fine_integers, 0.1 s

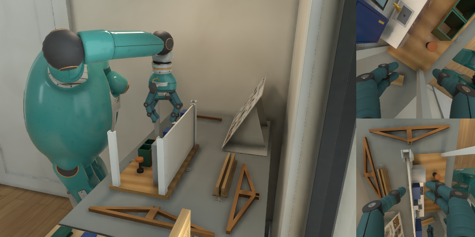R 323 -354 243, 0 0 -100, -91 41 0, 40, tips 0 -29 145, 12 28 146, -12 28 146. L 341 -63 128, 3 0 -100, -99 -17 -2, 70, tips 0 44 145, 12 -43 146, -12 -43 147. Base. Camera 275 -1276 584, 10 93 -35, 99 -11 -1
32332,-35359,24310,-17034,26379,66,3965,0,-2897,14545,1151,2793,14643,-1152,2765,14622,34077,-6250,12803,-23885,20198,-346,6960,0,4392,14540,1152,-4283,14633,-1151,-4271,14652,0,0,0

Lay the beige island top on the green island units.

32326,-35360,24324,-17035,26380,56,3989,0,-2932,14567,1151,2890,14641,-1151,2775,14616,36098,-3465,13403,-26771,16225,-204,7019,0,4423,14541,1151,-4387,14622,-1151,-4324,14632,-3,-5,0
